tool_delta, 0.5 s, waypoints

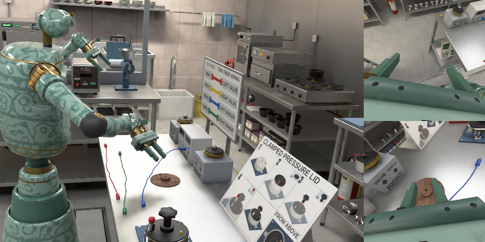R -49 609 1465, 69 49 -53, -62 2 -79, 34. L -427 390 2257, 73 68 -7, -22 14 -97, 110. Base. Camera 708, 2 29 96, 100 -7 0

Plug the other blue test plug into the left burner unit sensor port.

R520637543441497534500 B500500500
